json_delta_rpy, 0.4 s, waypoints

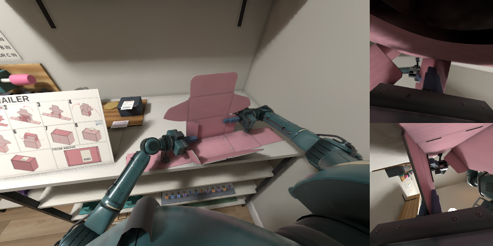R 483 -321 924, 2 100 1, -100 2 0, 3. L 467 -165 857, 23 -91 -34, 97 24 0, 0. Base. Head -15 41. Camera 109 -23 1291, 72 -20 -66, -27 -96 0

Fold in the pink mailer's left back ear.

{"right": {"position": {"x": 0.1, "y": 3.1, "z": -4.9}, "rotation": {"roll": -0.2, "pitch": 0.5, "yaw": 0.2}, "grip": 0.00}, "left": {"position": {"x": -14.7, "y": 54.9, "z": 0.4}, "rotation": {"roll": 0.1, "pitch": 0.1, "yaw": -7.2}}, "base": {"forward": 0.0, "left": 0.1, "turn_left": 0.0}, "head": {"pan": 0.1, "tilt": 0.0}}
